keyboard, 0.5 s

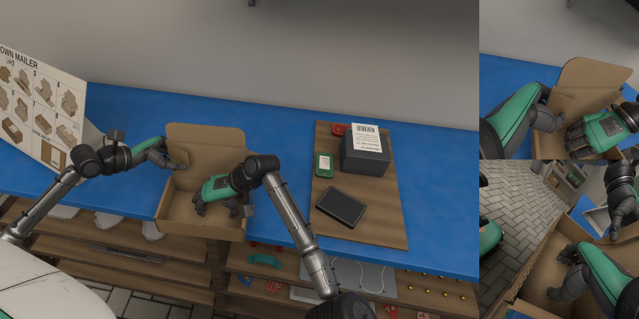R -59 697 436, -1 100 2, -99 -1 15, 61, tips 14 8 124, 21 83 125, 4 84 125, -13 84 121, -28 87 109. L -140 589 513, 81 57 -13, -15 -1 -99, 8, tips 15 -39 122, 21 -62 124, 4 -63 124, -12 -61 122, -28 -62 109. Base. Camera 1513, 0 74 67, 100 0 0

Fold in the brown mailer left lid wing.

R> a9 r47 s5 e1 x7 thumb 0 4 0 index 1 -6 0 middle 0 -3 0 ring 0 -5 0 little 0 -4 0 L> a51 w4 z8 thumb 0 6 0 index 0 -7 0 middle 0 -5 0 ring 0 -6 0 little 0 -5 0
